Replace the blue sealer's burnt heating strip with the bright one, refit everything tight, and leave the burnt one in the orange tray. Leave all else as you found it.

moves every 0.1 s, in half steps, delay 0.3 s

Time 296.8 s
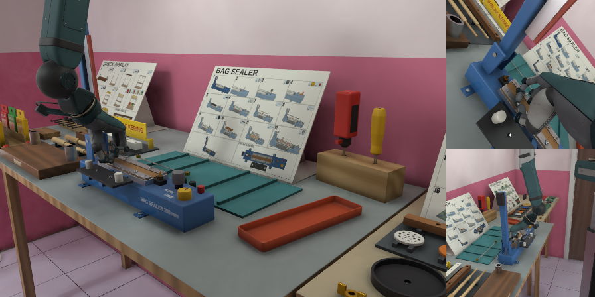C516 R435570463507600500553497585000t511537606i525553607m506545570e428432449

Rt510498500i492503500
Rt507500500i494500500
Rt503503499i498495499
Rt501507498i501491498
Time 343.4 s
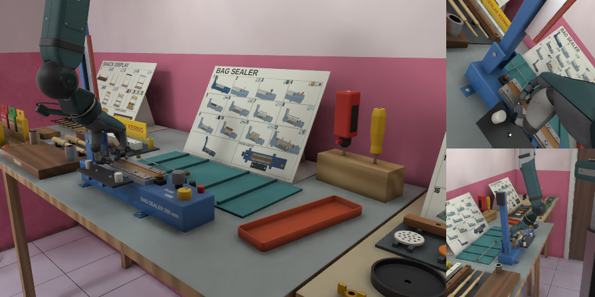C516 R435570463507600500554497584004t518533606i518561608m507543574e429430449

R571500467507532506500
R572500466505532506500
R570502465507532506500
R561508469506526504500
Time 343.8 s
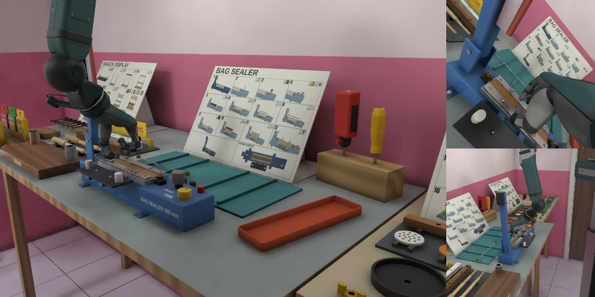C516 R443567460504600502565496576005t518532606i518562608m507543574e434428444

R539520479504516503500
R520526491501508502500
R506518495
hold
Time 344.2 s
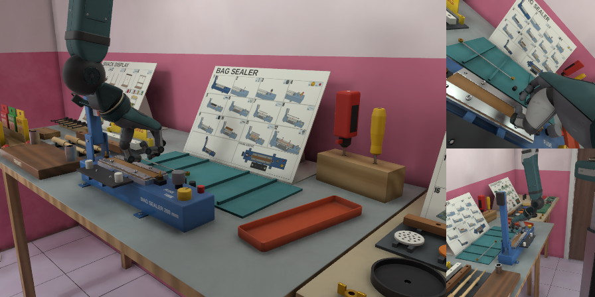C516 R456567453501600506580496560005t518532606i518562608m507543574e442428436

hold
hold
Rt500505500i501495500
hold
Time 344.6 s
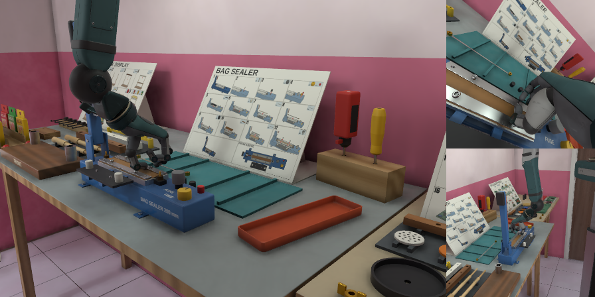C516 R459571452500600506582496557005t518532606i518562608m507543574e444432434

Ri501495500
Ri501495500
Ri500495500
Rt500497500i500499499
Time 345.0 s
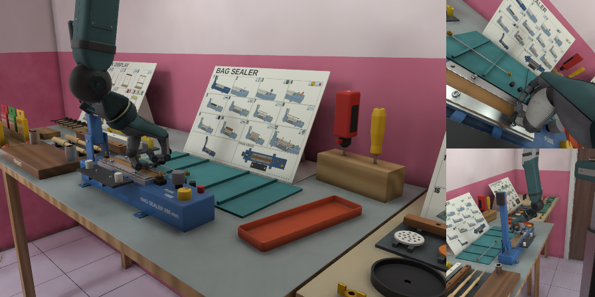C516 R459571452500600506582496557000t518536606i519557608m507543574e444431434

Rt500499499i500498498
Rt501501498i501497497m500500497
R500500500t500502498
Rt500502499i500496498m500500497
Rt500502499m500500497
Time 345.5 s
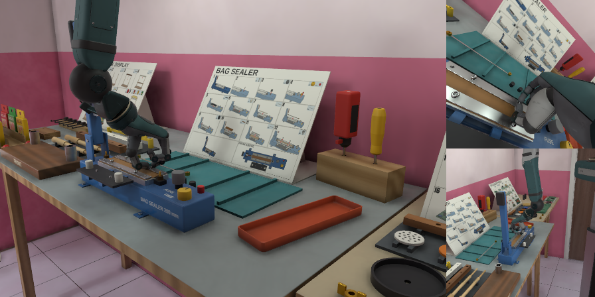C516 R459571452500600506582496557000t518535606i519556608m507543574e444431434

Rt500503499i501495498m500500497
Rt500504499m500500497
Rt500502499i500497499m500500499
Rt500500499i500500499m500500502
Rt500497500i500502500
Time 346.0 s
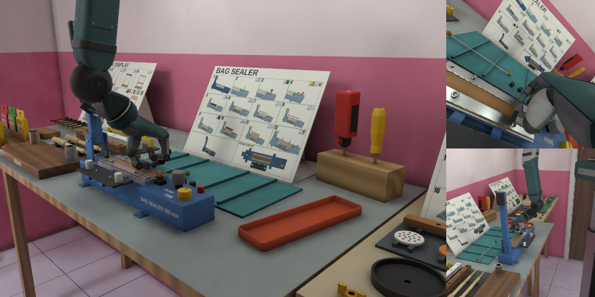C516 R459571452500600506582496557000t518536605i519555608m507543569e444431434

Rt500495502i499505500
Rt500496500
Rt500499500i499505500m500500501
Rt500500499
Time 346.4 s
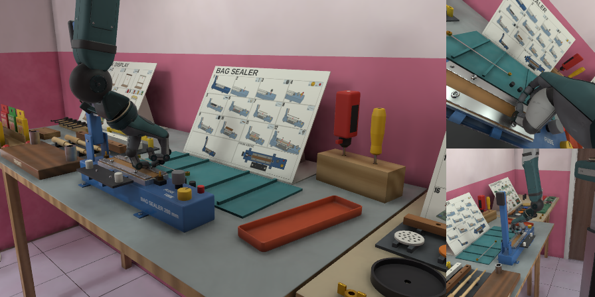C516 R459571452500600506582496557001t518534606i519557608m507543570e444432434

Rm500500501
hold
hold
hold
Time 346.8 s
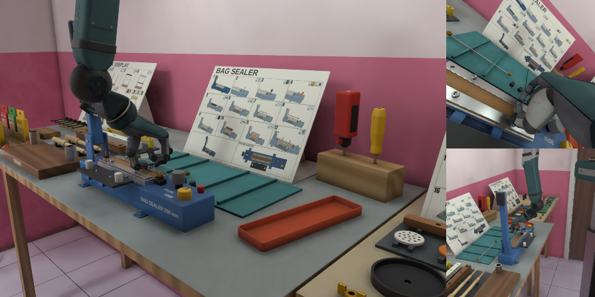C516 R459571452500600506582496557005t518532605i518562608m507543571e444431434

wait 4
Rt500504501i501495500m499500503
hold
hold
Rt500502500i500495500
Rt500502500i500495500
Rt500497500i500495500
Rt500499499i500499499
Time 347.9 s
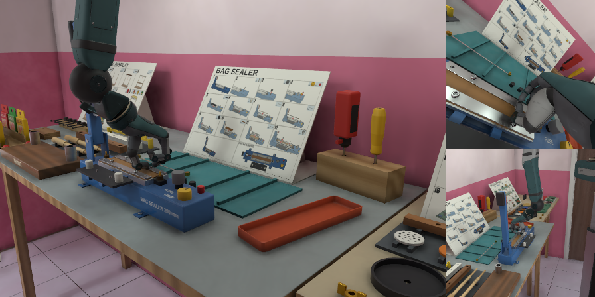C516 R459571452500600506582496557000t518536606i519557608m506543574e444431434

Rt501502498i501498498m500500498
Rm500500497
Rt500503499i500496498
Rt500503499i500496498m500500497
Rt500504499i501495498m500500497
